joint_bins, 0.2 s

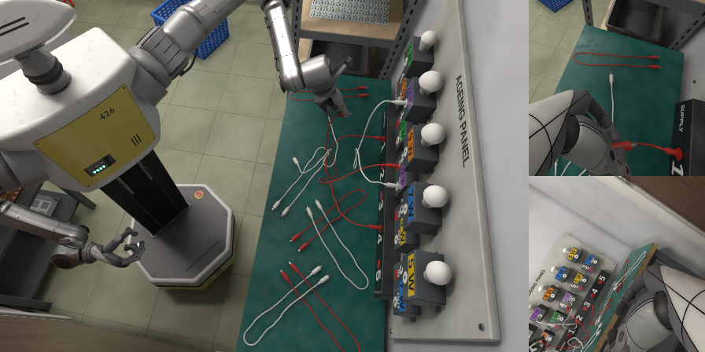R joints -45 32 -32 114 -29 35 123, 208 -106 898, 9 99 8, 99 -8 -8, 10, tips 17 32 122, 18 70 123, 6 47 80, -11 43 71. L joints -44 89 18 133 54 -74 -148, 389 617 1004, 72 18 -67, 69 -30 66, 0, tips 18 -39 122, 19 -61 124, 7 -48 68, -11 -46 60. Torso joints 796. Base. Camera 687 -7 1868, -33 30 -90, 70 72 -2

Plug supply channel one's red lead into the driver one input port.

128 128 128 128 128 128 128 26 128 128 128 128 128 128 128 128 128 128 128 128 124 123 129 121 115 146 103 0 128 126 126 128 130 126 128 128 128 128 128 128 128 128 128 128
